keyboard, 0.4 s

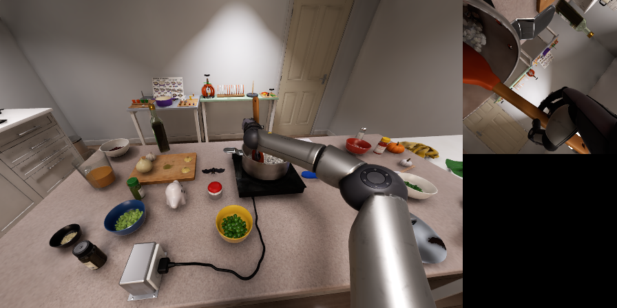R 112 285 614, 65 18 74, -75 1 66, 7, tips 11 25 91, 15 52 91, 5 38 53, -8 37 47. Base. Head -6 35. Camera 1465, 0 58 81, 100 0 0

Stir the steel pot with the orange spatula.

> d54 r1 w24 x7
